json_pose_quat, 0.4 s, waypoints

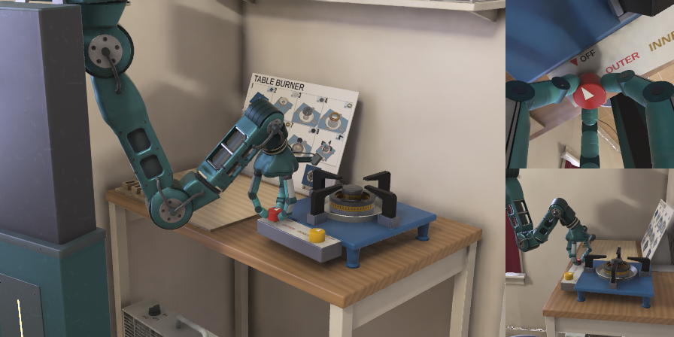R 380 -207 83, 0 0 -100, -99 -15 0, 26, tips 0 -20 151, 19 11 151, -19 11 151. Base. Camera -923 -949 646, 81 50 -29, 52 -85 0
{"arm": {"position": [0.380, -0.207, 0.083], "rotation": [0.002, -0.758, 0.652, -0.001], "gripper": 0.026, "thumb": [0.000, -0.020, 0.151], "index": [0.019, 0.011, 0.151], "middle": [-0.019, 0.011, 0.151]}, "base": [0.000, 0.000, 0.000]}

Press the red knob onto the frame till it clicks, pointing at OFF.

{"arm": {"position": [0.380, -0.206, 0.072], "gripper": 0.011, "thumb": [0.000, -0.002, 0.142], "index": [-0.005, -0.003, 0.136], "middle": [0.005, -0.003, 0.136]}}
